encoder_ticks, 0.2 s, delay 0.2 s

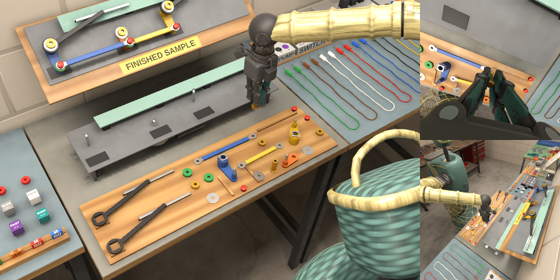R joints 145 48 34 107 -60 -73 37, 693 -342 161, 0 0 -100, 0 -100 0, 10. Torso joints 539. Camera -17 416 1120, 51 -42 -75, -61 -79 3
3697,2593,2431,3266,1369,1217,2470,10,539

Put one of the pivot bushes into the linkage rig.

3637,2503,2489,3151,1423,1199,2451,0,540
